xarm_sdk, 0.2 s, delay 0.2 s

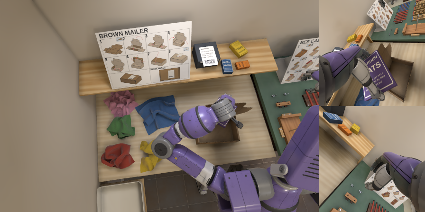R 479 -304 350, 8 -8 -99, 99 13 7, 44, tips 15 17 124, 21 76 125, 4 76 126, -13 76 122. L 396 141 351, -10 5 -99, -73 67 11, 96, tips 17 24 117, 22 -115 119, 4 -115 123, -12 -114 118. Base. Camera 173 462 1216, 32 -3 -95, -13 -99 -1
right.set_servo_cartesian([478.7, -304.4, 349.6, 175.7, 5.0, 97.4])
right.set_gripper_position(392)
right.move_thumb(15.3, 17.1, 124.3)
right.move_index(20.9, 76.3, 125.3)
right.move_middle(4.2, 76.3, 125.6)
right.move_ring(-13.0, 76.3, 121.7)
left.set_servo_cartesian([396.3, 140.9, 351.3, 173.9, -1.7, -132.2])
left.set_gripper_position(850)
left.move_thumb(16.7, 24.4, 116.7)
left.move_index(21.8, -115.1, 118.7)
left.move_middle(4.3, -114.8, 122.9)
left.move_ring(-11.6, -114.5, 117.7)
base.move(0.0, 0.0, 0.0)

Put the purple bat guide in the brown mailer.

right.set_servo_cartesian([478.7, -304.4, 349.2, 175.7, 5.0, 97.4])
right.set_gripper_position(395)
right.move_thumb(15.4, 17.6, 124.3)
right.move_index(21.0, 76.7, 125.4)
right.move_middle(4.2, 76.2, 125.6)
left.set_servo_cartesian([352.9, 119.5, 331.3, 172.9, -5.4, -149.4])
left.move_thumb(11.6, 18.9, 117.6)
left.move_index(21.6, -99.9, 123.8)
left.move_middle(4.9, -97.2, 125.6)
left.move_ring(-10.7, -108.8, 119.6)
base.move(0.0, 0.1, 0.0)
